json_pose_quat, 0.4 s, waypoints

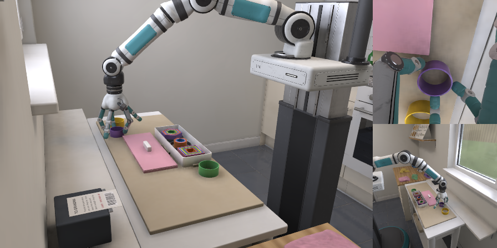R 679 -252 41, -1 0 -100, 64 -76 0, 59, tips 0 -38 146, 112 -37 129, 22 30 146, -22 30 147, -111 -36 131. Base. Camera 931 947 496, -40 -85 -34, -91 41 2
{"arm": {"position": [0.679, -0.252, 0.041], "rotation": [0.000, 0.939, 0.343, -0.003], "gripper": 0.059, "thumb": [0.000, -0.038, 0.146], "index": [0.112, -0.037, 0.129], "middle": [0.022, 0.030, 0.146], "ring": [-0.022, 0.030, 0.147], "little": [-0.111, -0.036, 0.131]}, "base": [0.000, 0.000, 0.000]}

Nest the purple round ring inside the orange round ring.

{"arm": {"gripper": 0.053, "thumb": [0.000, -0.035, 0.146], "index": [0.113, -0.037, 0.130], "middle": [0.019, 0.027, 0.147], "ring": [-0.020, 0.027, 0.147], "little": [-0.113, -0.037, 0.129]}}
